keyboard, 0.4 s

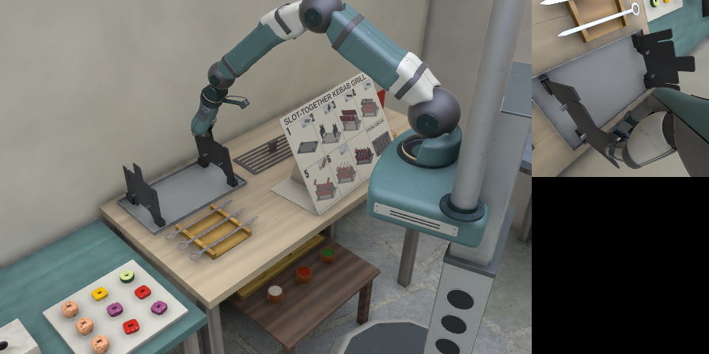R -198 861 1433, 0 73 69, -66 51 -55, 0, tips 15 38 124, 22 52 126, 4 51 125. Base. Camera 1042, -1 59 81, 100 2 0

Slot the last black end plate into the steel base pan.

> d5 f7 w2 e2 j2
